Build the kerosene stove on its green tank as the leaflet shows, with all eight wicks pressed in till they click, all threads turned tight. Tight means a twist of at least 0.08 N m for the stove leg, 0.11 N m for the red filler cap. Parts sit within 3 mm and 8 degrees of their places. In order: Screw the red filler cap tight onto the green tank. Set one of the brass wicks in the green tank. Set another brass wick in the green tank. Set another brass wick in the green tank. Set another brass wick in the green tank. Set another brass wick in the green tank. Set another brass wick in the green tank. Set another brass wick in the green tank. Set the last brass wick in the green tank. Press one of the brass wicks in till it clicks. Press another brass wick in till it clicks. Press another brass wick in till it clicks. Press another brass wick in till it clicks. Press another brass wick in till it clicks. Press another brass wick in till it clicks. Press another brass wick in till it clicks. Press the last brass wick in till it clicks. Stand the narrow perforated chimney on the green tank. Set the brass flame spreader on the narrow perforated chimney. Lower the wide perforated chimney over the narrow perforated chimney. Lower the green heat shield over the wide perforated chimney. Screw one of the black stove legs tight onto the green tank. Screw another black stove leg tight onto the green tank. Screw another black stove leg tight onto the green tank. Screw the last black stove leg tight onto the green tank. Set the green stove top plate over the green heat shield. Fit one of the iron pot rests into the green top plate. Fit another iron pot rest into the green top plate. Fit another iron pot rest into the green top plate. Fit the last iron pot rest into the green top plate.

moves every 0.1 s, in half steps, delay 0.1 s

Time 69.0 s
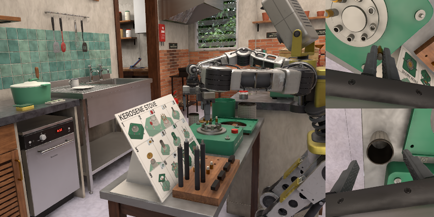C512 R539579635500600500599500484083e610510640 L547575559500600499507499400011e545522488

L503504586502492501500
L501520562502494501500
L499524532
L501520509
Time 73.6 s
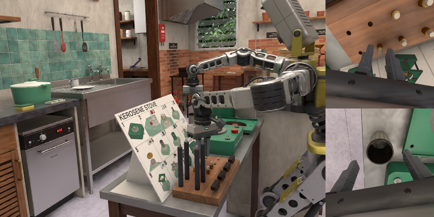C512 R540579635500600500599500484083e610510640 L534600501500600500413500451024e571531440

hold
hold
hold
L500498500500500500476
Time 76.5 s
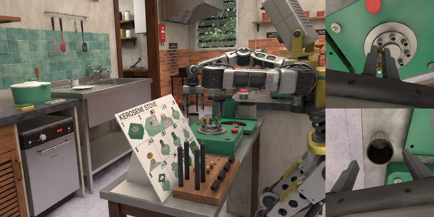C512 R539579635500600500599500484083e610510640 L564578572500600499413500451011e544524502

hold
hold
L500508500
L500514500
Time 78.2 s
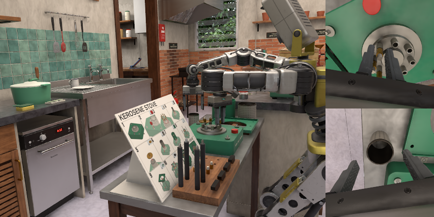C512 R539579635500600500599500484083e610510640 L564584571500600500413500451021e544526502

L500460500
L496448488500504500500
L489456466500512500500
L482476443500518500506
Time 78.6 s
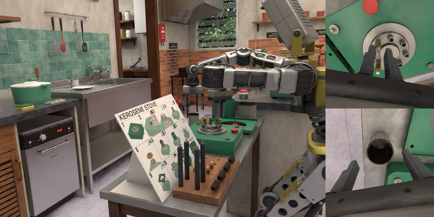C512 R540579635500600500599500484083e610510640 L564576569500600500412500453018e544523501

L478494420500522500500
L474508406500524500500
L473516403500524500500
L472520405498524499500e529510396
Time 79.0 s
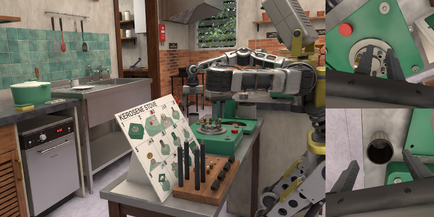C512 R539579635500600500599500484083e610510640 L559575554500600500406500466024e545524483

L474524406498524499500e537506403
L474524406500524500500
L474524406500524500500
L474526406498526499500
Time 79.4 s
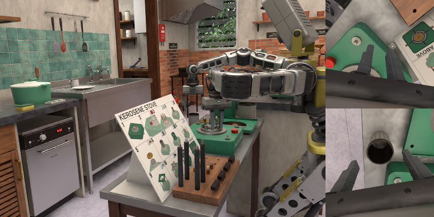C512 R539579635500600500599500484083e610510640 L553580533500600501401500484024e554526460

L472524405497526501500
L472524405499524502500
L473526408500524500500
L473528408500526500500
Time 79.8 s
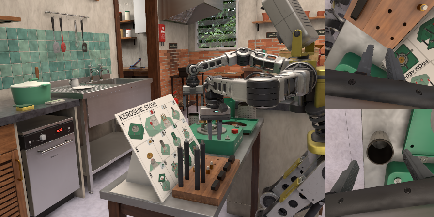C512 R539579635500600500599500484083e610510640 L546586509500600500400500505024e568529443

L473530408500526500500
L475532415498524499500
L479536429497520501500
L487544453499514502500
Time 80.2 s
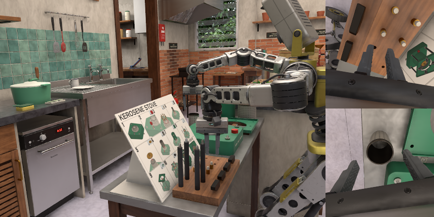C512 R540579635500600500599500484083e610510640 L541593490501600500403500524024e582529433

L495556479500508500500
L499548496
L499522502
hold
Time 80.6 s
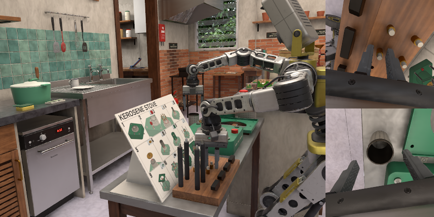C512 R539579635500600500599500484083e610510640 L540603485501600500404501529024e584530431

hold
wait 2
L500500500500500500476
hold
hold
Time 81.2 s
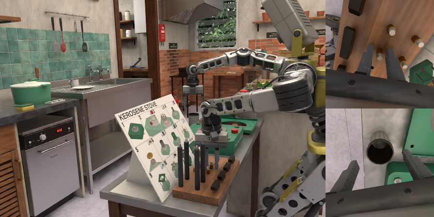C512 R539579635500600500599500484083e610510640 L540603486500600500404500529022e584530431

hold
L500490500
L500472500
L500458517
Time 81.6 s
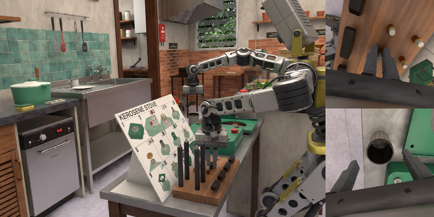C512 R539579635500600500599500484083e610510640 L540602486500600500404500529011e584530431

L501456545
L504460573
L505464593
L505466604e423496555
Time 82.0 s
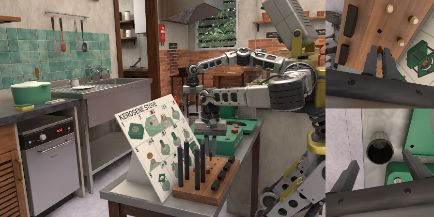C512 R539579635500600500599500484083e610510640 L540593495500600500404500529011e579530434

L507470606e421492565
L505472606e424492575
L505474606e432492582
L504472608e437490588
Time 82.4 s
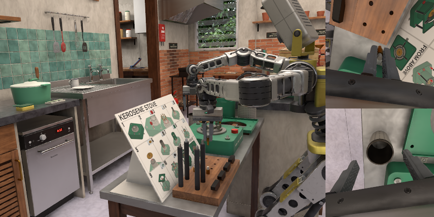C512 R540580635500600500599500484083e610510640 L541586518500600499404501529011e562529449

L506474608e445488595
L506474608
L504474608
L504476608
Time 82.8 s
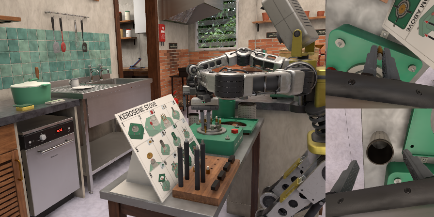C512 R540580635500600500599500484083e610510640 L542581539500600499404501529011e549526470

L506478608
L505486599
L505498582e496490577
L504508554e500496549
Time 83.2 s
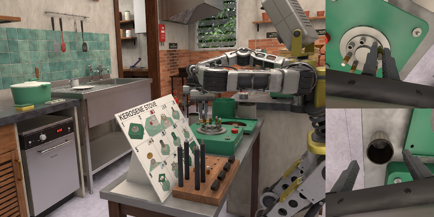C512 R539579635500600500599500484083e610510640 L544576563501600500404501529011e544525493

L500514523
L499514504
L499508497
L501502498
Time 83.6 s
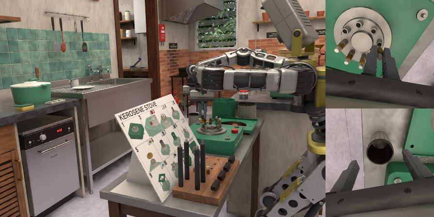C512 R539579635500600500599500484083e610510640 L544578573500600500404500529011e544525500

hold
hold
L500506500
L500512500
L500516500
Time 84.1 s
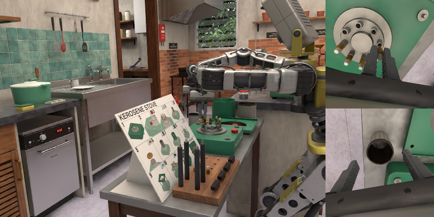C512 R539579635500600500599500484083e610510640 L544579572500600500404500529011e544525500

L500518500
L500520500
L500520500
hold
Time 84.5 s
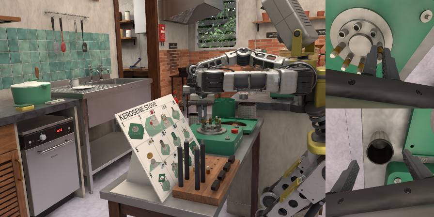C512 R539579635500600500599500484083e610510640 L544582572500600500404500529011e544527500

hold
L500502500500500500510
L500502500500500500507
hold
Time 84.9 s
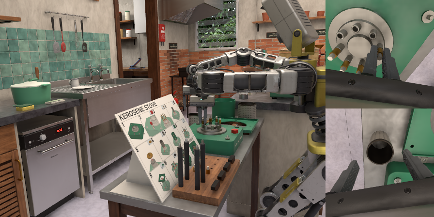C512 R539579635500600500599500484083e610510640 L544584572500600500404500529011e544528500

hold
L500494500
L500472500
L499452497
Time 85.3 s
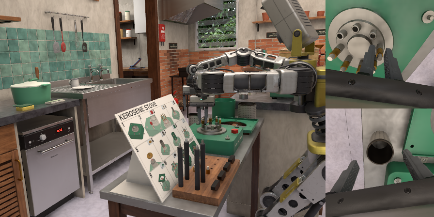C512 R539579635500600500599500484083e610510640 L544584572500600500404500529018e544528500

L494460475500496500500
L490482445500494500506
L486500421500492500500
L483512405500490500500e511500409
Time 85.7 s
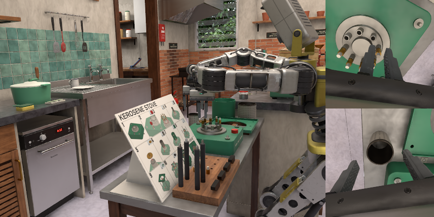C512 R539579635500600500599500484083e610510640 L543576566500600500404500526024e544525494

L481520398500490500500
L481520398500490500500
L481522398498490499500
L481522398498490499500
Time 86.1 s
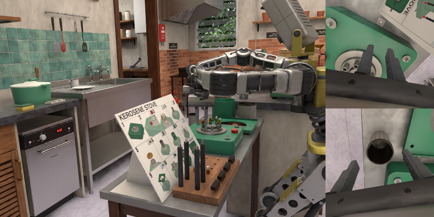C512 R539579635500600500599500484083e610510640 L539580545500600501402500519024e548526473

L483524398500490500500
L483524400500488500500
L481524400498488499500
L481526400498490499500
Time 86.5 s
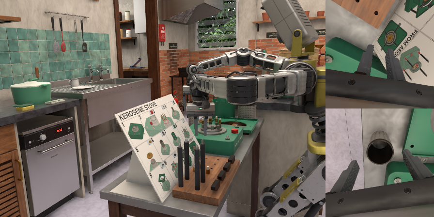C512 R539579635500600500599500484083e610510640 L535585522500600501401500510024e558529453

L483528400500490500500
L482530402500490500500
L483534416499490502500
L487538434499492502500
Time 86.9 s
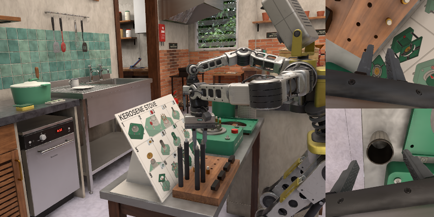C512 R540579635500600500599500484083e610510640 L531591500500600501400500503024e571530440

L494548464498496499500
L498556489
L500538500
hold
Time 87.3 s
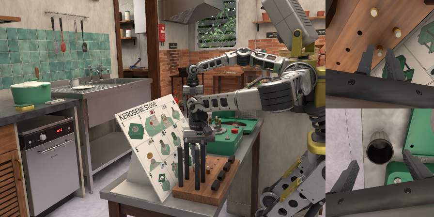C512 R539579635500600500599500484083e610510640 L529602491500600500400500499024e575531437

hold
hold
L500500500500500500476
hold
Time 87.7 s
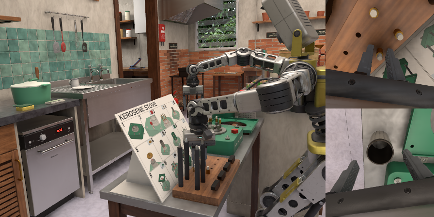C512 R539579635500600500599500484083e610510640 L529603491500600500400500499024e574532437

hold
hold
L500496500
L500480500
L501462504
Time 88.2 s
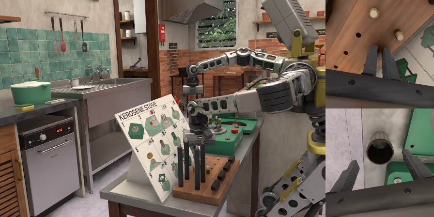C512 R539579635500600500599500484083e610510640 L529603491500600500400500499011e574531437

L510458525500504500500
L520460550500506500500
Re498500499 L529462572500508500500e468492525
L536464585500510500500e458490534
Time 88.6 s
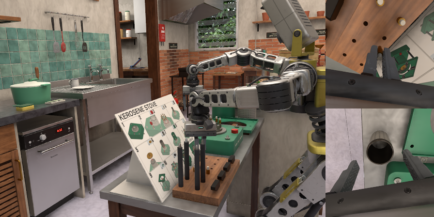C512 R539579635500600500599500484083e610510640 L531596495500600500400500501011e573531438

L538468590500510500500e453494543
L540472591501510498500e448496551
L539472593501512498500e447494560
L539472593500512500500e449488567
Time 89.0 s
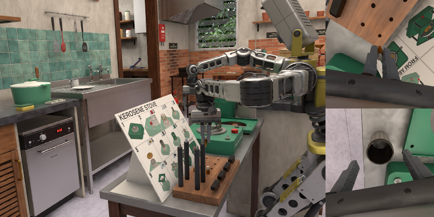C512 R539579635500600500599500484083e610510640 L539588513500600500400500508011e563529448

L540474591502510501500
L540474591503510499500
L539474593501510498500
L539474593500510500500
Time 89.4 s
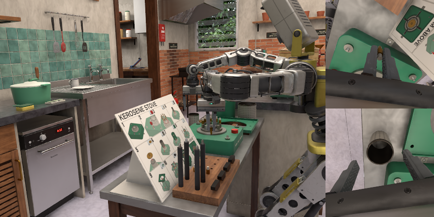C512 R539579635500600500599500484083e610510640 L547582533500600500401500516011e552527464

L539478593500510500500
L538482590500510500500
L532492577502510501500e487486583
L524502557502508501500
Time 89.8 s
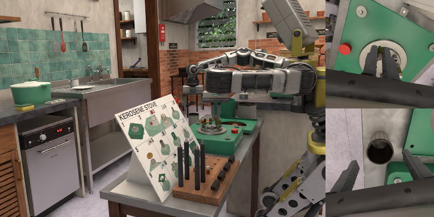C512 R539579635500600500599500484083e610510640 L557576556500600499403500525011e545525486

L515512531
L505516510
hold
hold
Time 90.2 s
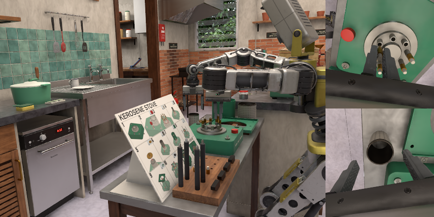C512 R539579635500600500599500484083e610510640 L561578564500600500404500528011e544524494

hold
L500508500
L500514500
L500518500
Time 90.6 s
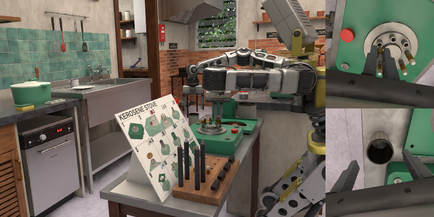C512 R539579635500600500599500484083e610510640 L561579564500600500404500528011e544525494

L500518500
L500518500
L500518500
hold
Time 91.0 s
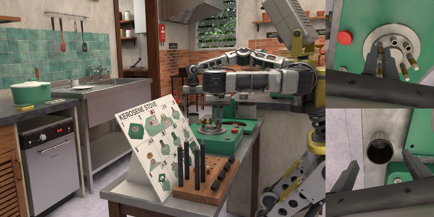C512 R539579635500600500599500484083e610510640 L561582564500600500404500528011e544527494

L500504500
hold
hold
L500502500500500500510
L500502500500500500507
